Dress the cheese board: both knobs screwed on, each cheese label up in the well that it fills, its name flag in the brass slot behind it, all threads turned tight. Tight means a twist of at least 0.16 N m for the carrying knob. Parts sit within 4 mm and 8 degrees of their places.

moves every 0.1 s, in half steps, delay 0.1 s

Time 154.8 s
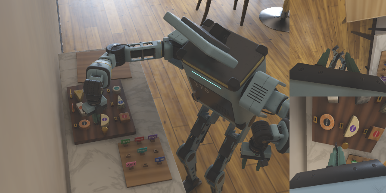C543 R442834565501600500580500560003e466788637 L612819484500600500401500515048e688780492

R389506538499548502500
R414520529501538503500
R443532519501526503500
R473526509
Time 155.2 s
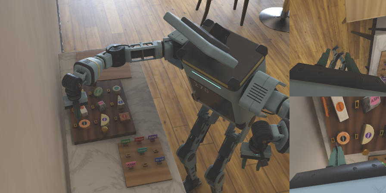C543 R418837574501600500596499527003e466788632 L612819484500600500401500515048e688780492

R490510503
R498502499500500500500
R501500498
hold
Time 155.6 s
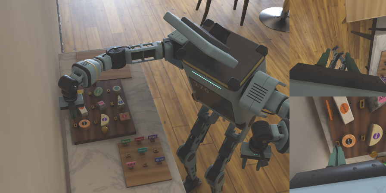C543 R415839574500600500597500524003e467788631 L612819484500600500401500515048e688780492

hold
hold
R503514499
R501528498
R500532500
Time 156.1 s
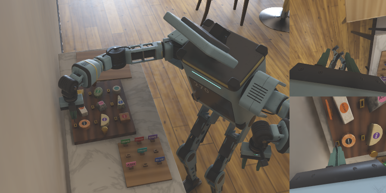C543 R416840574500600500597500524003e467789631 L613819484500600500401500515048e688780492

R500526500
R500524500
R500520500
R500520500
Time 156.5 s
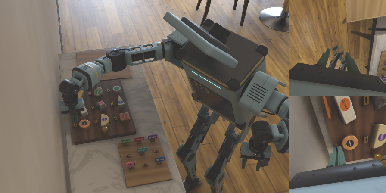C543 R416846574500600500597500524003e467791631 L612819484500600500401500515048e688780492

R500518500
R500512500
hold
hold
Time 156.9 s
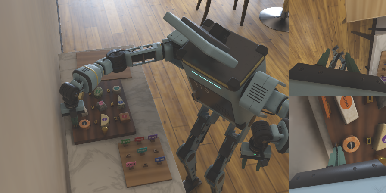C543 R416850574500600500597500524003e467793631 L612819484500600500401500515048e688780492

R500500500500500500513
hold
hold
hold
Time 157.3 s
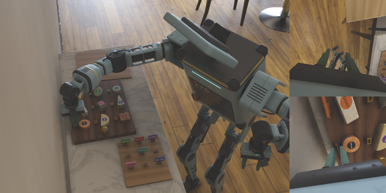C543 R416850574500600500597500524016e467793631 L612819484500600500401500515048e688780492

R500494500
R500462500
R508434497500494500500
R546448481500468500500
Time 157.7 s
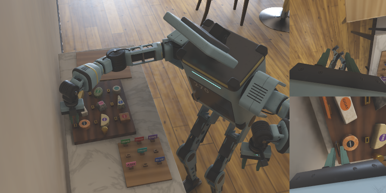C543 R416845574500600500597500525016e467792631 L612819484500600500401500515048e688780492

R588480466500442500503
R608498459500428500500e495502524
R609500457500426500500e497498512
R610502455500424500500
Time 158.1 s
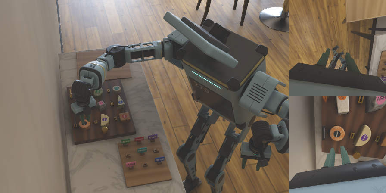C543 R437840565499600500574501568019e466789637 L612819484500600500401500515048e688780492

R612502456501424498500
R612500456501426498500
R609502457501426498500
R609502457500426500500
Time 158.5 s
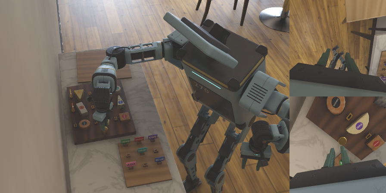C543 R457840557500600500533500594019e466790634 L612819484500600500401500515048e688780492

R607504458500428500500
R589510464501440498500
R566520474501456498500
R536516486500476500500
